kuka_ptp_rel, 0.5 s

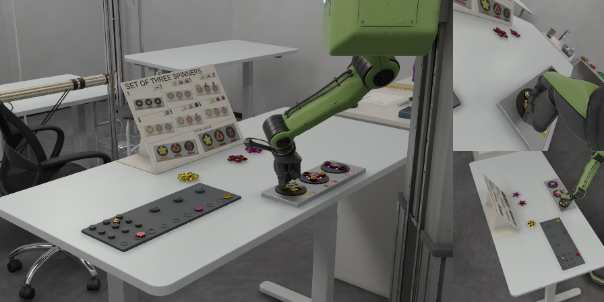R joints -30 35 86 -75 121, 153 -491 26, -4 1 -100, -33 -94 1, 0, tips 17 39 105, 19 53 106, 7 43 74, -10 40 66. Torso joints 907. Camera 283 1114 668, 2 -95 -32, -100 -2 0

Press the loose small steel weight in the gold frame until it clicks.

PTP_REL {A1 -2.29, A2 1.10, A3 5.46, A4 -3.33, A5 1.68}
SET_thumb({thumb_x 0.5, thumb_y -3.1, thumb_z -0.6})
SET_index({index_x 0.3, index_y 4.0, index_z -0.4})
SET_middle({middle_x 0.2, middle_y -0.3, middle_z -0.1})
SET_ring({ring_x 0.1, ring_y 0.2, ring_z -2.0})
